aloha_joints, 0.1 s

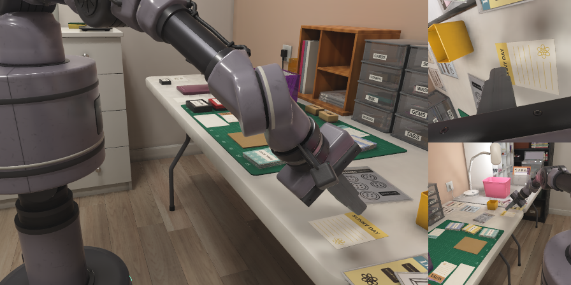R joints 61 87 32 38 58 -19, 526 -560 786, 71 0 -71, -71 0 -71, 0. Torso joints 108. Camera 142 -926 1075, 33 87 -37, 94 -35 2
[1.063, 1.518, 0.555, 0.669, 1.016, -0.324, 0.00, 0.108]

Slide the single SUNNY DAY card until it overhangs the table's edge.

[1.062, 1.550, 0.507, 0.655, 1.027, -0.309, 0.00, 0.108]
